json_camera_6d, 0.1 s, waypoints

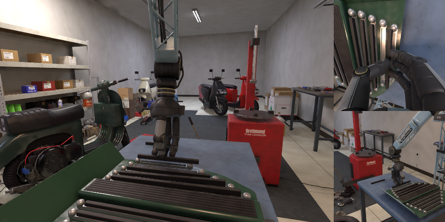R -13 131 653, -5 100 -7, 27 8 96, 3, tips 0 -8 173, 30 6 175, 0 19 178, -30 6 175. Camera 1142, -2 -98 -18
{"arm": {"position": [-0.013, 0.131, 0.653], "rotation": [-0.962, -0.034, 0.269, 0.266, 0.081, 0.961], "gripper": 0.003, "thumb": [0.000, -0.008, 0.173], "index": [0.030, 0.006, 0.175], "middle": [0.000, 0.019, 0.178], "ring": [-0.030, 0.006, 0.175]}}

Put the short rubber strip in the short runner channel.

{"arm": {"position": [-0.015, 0.132, 0.647], "rotation": [-0.965, -0.031, 0.261, 0.258, 0.078, 0.963], "gripper": 0.000, "thumb": [0.000, 0.005, 0.166], "index": [0.030, -0.005, 0.170], "middle": [0.000, 0.018, 0.178], "ring": [-0.030, -0.005, 0.170]}}
